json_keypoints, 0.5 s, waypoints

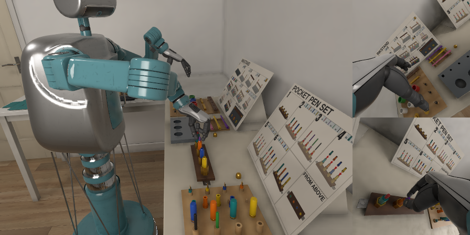R 472 -170 83, 0 0 -100, 87 -49 0, 3, tips 16 34 124, 16 59 125, 7 45 63. L 409 238 225, 0 0 -100, -100 0 0, 96, tips 15 12 123, 21 -106 124, 4 -106 125. Base. Camera 388 -909 492, 0 92 -40, 100 -3 -7
{"right": {"points": [471.6, -169.9, 202.8, 461.6, -164.0, 82.8, 481.6, -175.3, 82.8], "thumb": [15.5, 33.7, 124.0], "index": [16.3, 58.8, 125.2], "middle": [6.6, 44.7, 63.3]}, "left": {"points": [409.2, 238.2, 345.1, 351.3, 238.3, 225.0, 467.3, 238.2, 225.1], "thumb": [15.2, 12.0, 123.1], "index": [21.2, -105.7, 124.2], "middle": [4.1, -106.2, 125.3]}, "base": [0.0, 0.0, 0.000]}

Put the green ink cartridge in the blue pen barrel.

{"right": {"points": [471.2, -171.3, 220.0, 459.0, -164.1, 100.1, 483.4, -177.9, 100.0], "thumb": [15.6, 30.6, 124.0], "index": [15.5, 62.9, 125.5], "middle": [6.7, 42.6, 72.4]}, "left": {"points": [409.0, 238.1, 345.3, 351.0, 238.3, 225.2, 467.0, 238.2, 225.3]}, "base": [-0.1, -0.1, 0.000]}
